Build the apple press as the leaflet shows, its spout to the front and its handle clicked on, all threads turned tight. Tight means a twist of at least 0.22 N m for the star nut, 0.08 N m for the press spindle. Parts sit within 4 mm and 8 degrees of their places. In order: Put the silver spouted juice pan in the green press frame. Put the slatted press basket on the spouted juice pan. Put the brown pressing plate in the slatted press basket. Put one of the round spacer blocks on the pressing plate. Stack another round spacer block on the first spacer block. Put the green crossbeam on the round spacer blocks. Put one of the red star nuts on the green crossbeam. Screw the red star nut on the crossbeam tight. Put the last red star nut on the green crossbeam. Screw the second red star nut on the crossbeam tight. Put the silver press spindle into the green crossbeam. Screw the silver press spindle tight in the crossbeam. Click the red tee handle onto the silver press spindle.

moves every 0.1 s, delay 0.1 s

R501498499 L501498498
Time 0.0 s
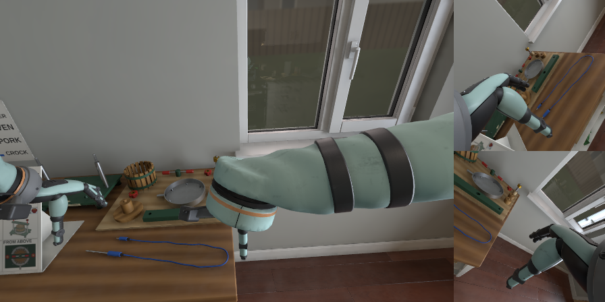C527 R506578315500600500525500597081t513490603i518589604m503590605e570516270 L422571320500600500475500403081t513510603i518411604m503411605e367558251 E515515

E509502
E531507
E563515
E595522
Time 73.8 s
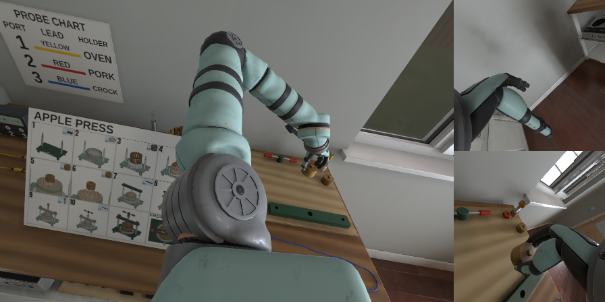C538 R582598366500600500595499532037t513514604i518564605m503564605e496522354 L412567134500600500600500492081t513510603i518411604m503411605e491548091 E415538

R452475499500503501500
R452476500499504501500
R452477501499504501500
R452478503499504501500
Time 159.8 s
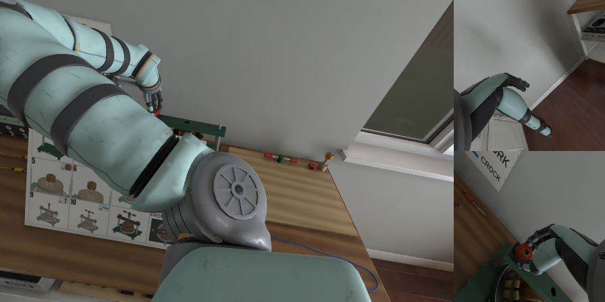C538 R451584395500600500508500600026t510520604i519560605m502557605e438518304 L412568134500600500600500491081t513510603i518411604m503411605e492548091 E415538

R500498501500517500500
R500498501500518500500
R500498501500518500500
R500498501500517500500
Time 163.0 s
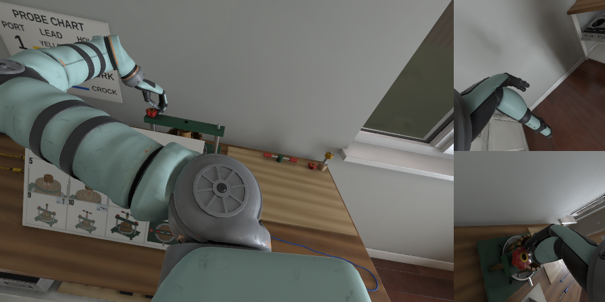C539 R452584395500600500589500546000t512553593i519552605m503551604e432538309 L411567134500600500600500491081t513510603i518411604m503411605e491548090 E415538

R492490497t501453511i500518500m500516501
R493491496t503448508i499509500m501509501
R498496499t504458500i499502500m501505500
R502496501t501491500i499495500m501498500e501495499
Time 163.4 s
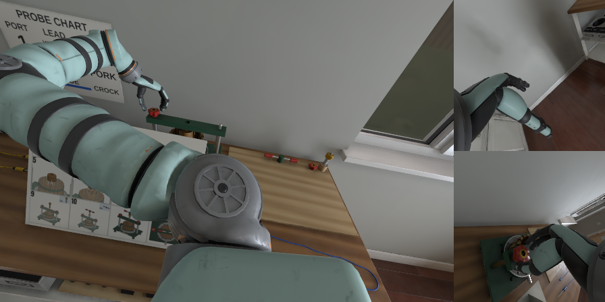C538 R451581395500600500588500547047t513507605i518568605m503566605e434536309 L412568134501600500600499492081t513510603i518411604m503411605e492548091 E415538

Rt501506500i499500500m500501500
R504498501t500514501i500501500
R502498500m500503500
Rt498505500
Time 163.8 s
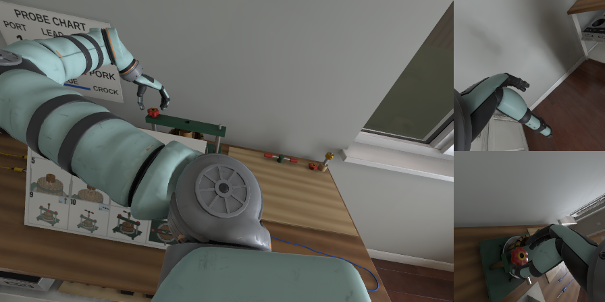C538 R451580395500600500588500547046t515508604i517567605m503566605e434535309 L412567134500600500600500491081t513510603i518411604m503411605e492548090 E415538

hold
hold
hold
hold
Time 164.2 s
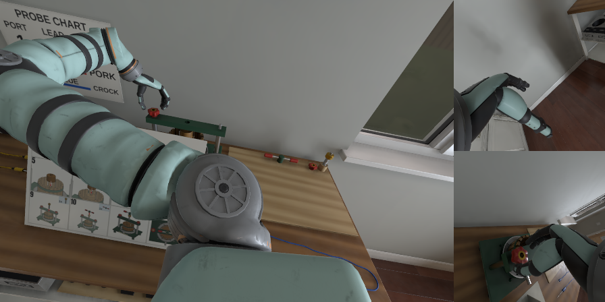C538 R451580395500600500588500547044t513511604i518567605m504568605e434535309 L412568134500600500600500491081t513510603i518411604m503411605e492548091 E415538

hold
R501504500500497500500
R501508500500493500500
R501508500500492500500
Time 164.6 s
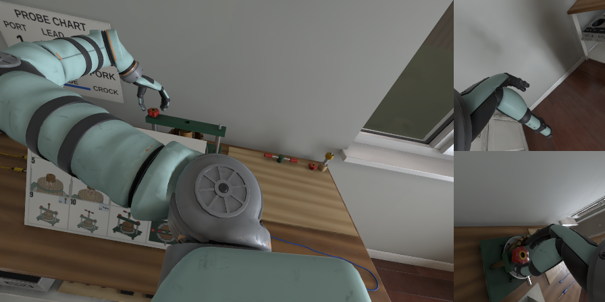C538 R451582395500600500586500551044t513511604i518567605m504568605e434536308 L412568134500600500600500491081t513510603i518411604m503411605e492548091 E415538

R501507500500493500500
R501504500500498500500
R501500500500502500500
hold
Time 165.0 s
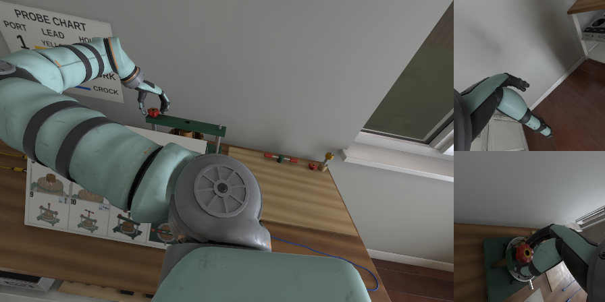C538 R451584395500600500584500555044t513511604i518567605m504568605e433537307 L412567134500600500600500491081t513510603i518411604m503411605e492548091 E415538

R501499500500501501500
hold
Rt500505500i500495500m500495500
hold
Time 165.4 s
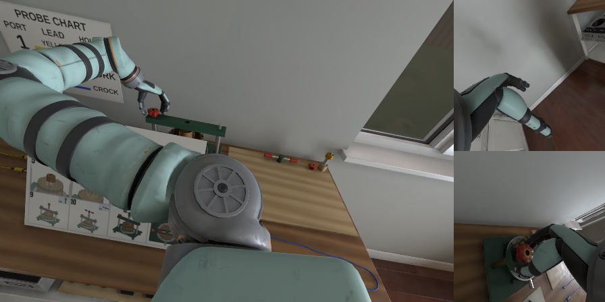C538 R451584395500600500584500554044t513511604i518567605m504568605e433537307 L412567134500600500600500491081t513510603i518411604m503411605e492548091 E415538

Ri500495500m500495500
Rt500504500i500495500m500495500
Rt500504500i500495500m500495500
Rt500504500i500495500m500495500
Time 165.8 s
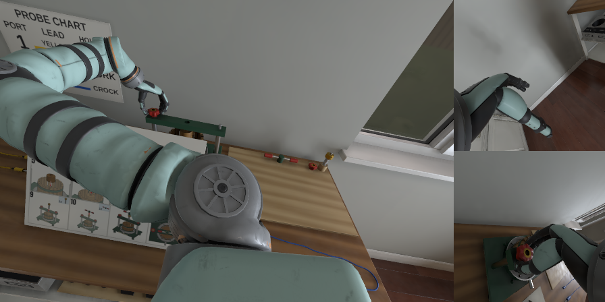C538 R451584395500600500584500554033t513516604i518562605m504561605e433537307 L412567134500600500600500491081t513510603i518411604m503411605e492548091 E415538

Rt500499500i500500499m500497500
Rt501516496i500490497m500495498
R501499500t503531489i499480493m500490496
Rt505542480i499472489m500486494
hold
Rt506540481i499472489m501485494
hold
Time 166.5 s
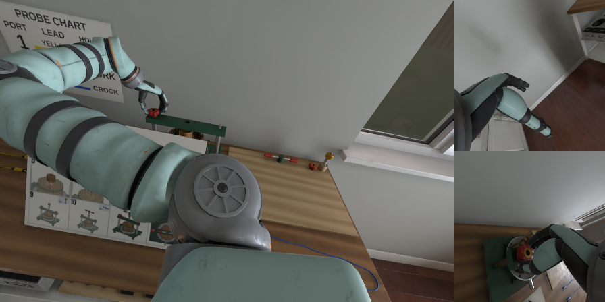C538 R451584395500600500584500554027t511519604i517559605m503559605e433537307 L412567134500600500600500491081t513510603i518411604m503411605e492548091 E415538

hold
hold
hold
R501498501500507500500
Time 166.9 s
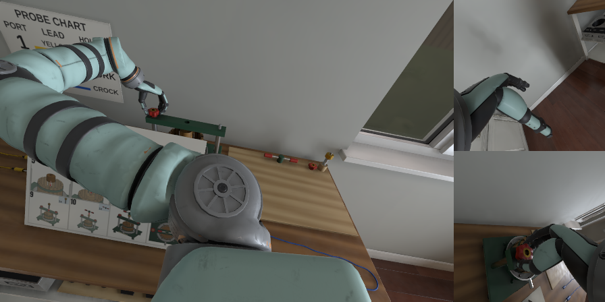C538 R451584395500600500584500554027t512519604i521558605m504558605e433537307 L412568134500600500600500491081t513510603i518411604m503411605e492548091 E415538

R501498501500515500500t506541480
R501499501500518500500
R501498501500517500500
R501498501500510500500t511540480
